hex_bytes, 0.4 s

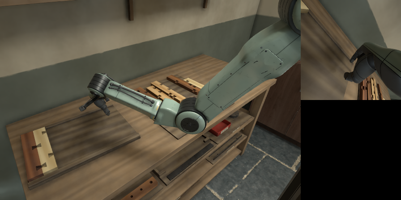R -226 559 751, 20 95 24, -59 -8 80, 27, tips 20 24 148, 20 88 150, 8 53 90, -13 48 80. Base. Camera 649, 0 56 83, 100 0 0

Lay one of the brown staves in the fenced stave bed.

4418679409BD826D0BC22800800800800800800800800800800800800800800800
